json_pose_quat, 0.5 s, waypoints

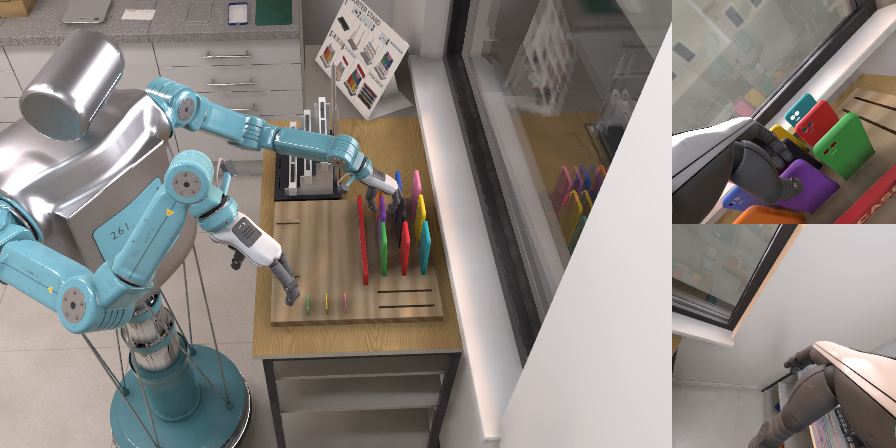R 538 -73 606, 0 0 -100, 100 0 0, 96, tips 15 -12 123, 21 106 124, 4 106 125. L 443 538 174, 2 2 -100, -86 -51 -3, 27, tips 15 -26 125, 21 -68 125, 4 -68 125. Base. Camera 989 -552 1466, -36 56 -75, 84 54 0
{"right": {"position": [0.538, -0.073, 0.606], "rotation": [0.000, -0.707, -0.707, -0.001], "gripper": 0.096, "thumb": [0.015, -0.012, 0.123], "index": [0.021, 0.106, 0.124], "middle": [0.004, 0.106, 0.125]}, "left": {"position": [0.443, 0.538, 0.174], "rotation": [0.015, -0.870, 0.492, -0.006], "gripper": 0.027, "thumb": [0.015, -0.026, 0.125], "index": [0.021, -0.068, 0.125], "middle": [0.004, -0.068, 0.125]}, "base": [0.000, 0.000, 0.000]}

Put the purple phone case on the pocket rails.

{"right": {"rotation": [0.000, -0.707, -0.707, 0.000]}, "left": {"position": [0.439, 0.535, 0.150], "thumb": [0.015, -0.025, 0.125], "index": [0.021, -0.068, 0.126], "middle": [0.005, -0.067, 0.125]}}
